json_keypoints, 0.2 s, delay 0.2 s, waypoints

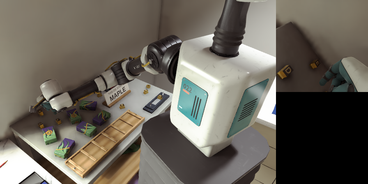R 313 -633 931, -26 -12 -96, 41 -91 0, 20, tips 15 22 124, 15 72 125, 7 44 74, -10 40 66, -21 39 59. Base. Camera 446 287 1654, -47 -67 -58, -83 55 4
{"arm": {"points": [344.3, -619.4, 1045.9, 304.5, -615.0, 931.0, 321.0, -651.7, 930.9], "thumb": [15.2, 22.3, 124.2], "index": [15.5, 71.6, 125.0], "middle": [6.7, 43.5, 73.8], "ring": [-9.7, 39.9, 65.8], "little": [-21.1, 38.6, 59.2]}, "base": [0.0, 0.0, 0.000]}

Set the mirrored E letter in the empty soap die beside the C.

{"arm": {"points": [381.2, -699.3, 1034.2, 346.3, -689.9, 918.1, 358.2, -728.2, 918.3], "thumb": [15.1, 22.5, 124.2], "index": [15.2, 72.1, 125.1], "middle": [6.7, 43.4, 72.1], "ring": [-9.8, 40.0, 65.0], "little": [-20.7, 38.8, 58.8]}, "base": [0.3, 0.2, 0.001]}
